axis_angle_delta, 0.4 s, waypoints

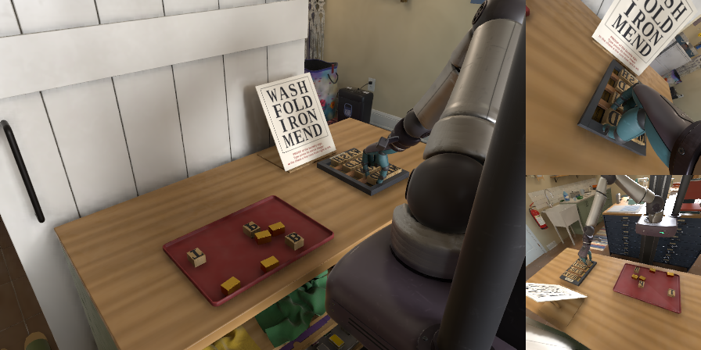R 463 -385 35, 1 -2 -100, 100 -7 1, 20, tips 15 22 124, 15 69 126, 7 45 63, -10 42 56, -22 42 51. Base. Camera -162 501 636, 70 -52 -49, -62 -79 -3

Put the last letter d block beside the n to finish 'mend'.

position: 0.0 -0.1 -0.1; rotation: -0.80 0.16 -0.58 0.1; gripper: 2.6; thumb: 0.0 -0.4 0.0; index: 0.0 0.5 0.0; middle: 0.0 0.0 0.0; ring: 0.0 -0.1 0.1; little: 0.0 0.0 0.0
base: 0.0 0.0 0.0
